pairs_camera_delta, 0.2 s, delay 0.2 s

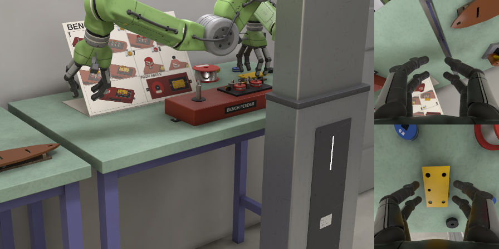R 243 -201 2172, 0 95 33, -60 -26 75, 67, tips 19 -41 147, 18 41 147, -18 42 147, -18 -42 147. L -261 -88 1512, -28 76 59, -95 -14 -26, 30, tips 18 23 146, 18 -23 146, -18 -23 147, -18 23 147. Base. Camera 569, 0 -94 -33

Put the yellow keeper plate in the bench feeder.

R: position x=+0 y=+13 z=+5 rotation rx=+0.0 ry=+0.0 rz=+0.0 grip=+1 thumb thumb_x=+0 thumb_y=+0 thumb_z=+0 index index_x=+0 index_y=+0 index_z=+0 middle middle_x=+0 middle_y=+0 middle_z=+0 ring ring_x=+0 ring_y=+0 ring_z=+0 | L: position x=+0 y=+0 z=+0 grip=-1 thumb thumb_x=+0 thumb_y=+0 thumb_z=+0 index index_x=+0 index_y=+1 index_z=+0 middle middle_x=+0 middle_y=+1 middle_z=+0 ring ring_x=+0 ring_y=+0 ring_z=+0 | base forward=+0 left=+0 turn_left=+0.0
